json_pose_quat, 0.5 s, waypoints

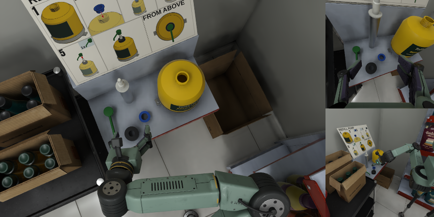R 613 -139 150, 54 -44 -72, -45 -87 19, 91. Base. Camera 488 -169 1005, 17 -11 -98, -53 -85 0
{"arm": {"position": [0.613, -0.139, 0.150], "rotation": [0.173, 0.908, -0.187, 0.333], "gripper": 0.091}, "base": [0.000, 0.000, 0.000]}

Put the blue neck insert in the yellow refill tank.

{"arm": {"position": [0.653, -0.179, 0.079], "rotation": [0.206, 0.866, -0.240, 0.387], "gripper": 0.056}}
